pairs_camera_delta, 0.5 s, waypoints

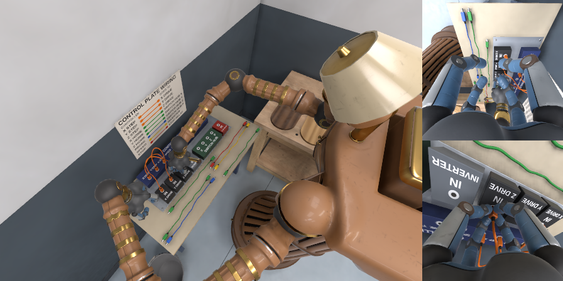R -190 166 1258, -12 53 84, -82 43 -39, 9, tips 0 -14 177, 15 0 178, 0 14 177, -13 0 178. L -293 274 933, 13 38 91, -97 22 5, 44, tips 0 31 179, 32 0 179, 0 -32 179, -31 0 179. Base. Camera 1221, -1 -54 -84

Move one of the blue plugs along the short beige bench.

R: position x=+0 y=+1 z=+2 rotation rx=+0.0 ry=-0.1 rz=+0.0 grip=+4 thumb thumb_x=+0 thumb_y=-2 thumb_z=+0 index index_x=+2 index_y=+0 index_z=+0 middle middle_x=+0 middle_y=+2 middle_z=+0 ring ring_x=-2 ring_y=+0 ring_z=+1 | L: position x=+0 y=+0 z=-1 grip=+1 thumb thumb_x=+0 thumb_y=+0 thumb_z=+0 index index_x=+0 index_y=+0 index_z=+0 middle middle_x=+0 middle_y=+0 middle_z=+0 ring ring_x=+0 ring_y=+0 ring_z=+0 | base forward=+0 left=+0 turn_left=+0.0
